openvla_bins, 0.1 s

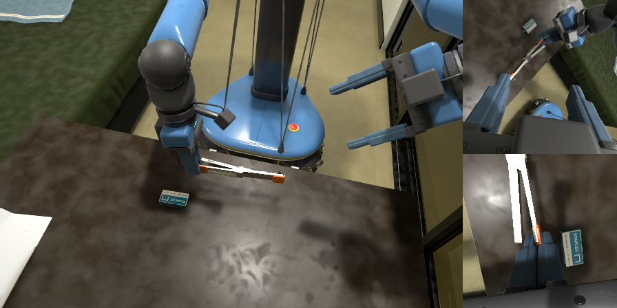R -76 24 649, 12 72 68, -15 69 -71, 6. L 166 -54 454, -75 27 60, -29 -95 6, 70. Camera 1335, 2 -60 -80

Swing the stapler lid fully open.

126 129 137 133 130 134 0 128 128 128 128 128 128 189
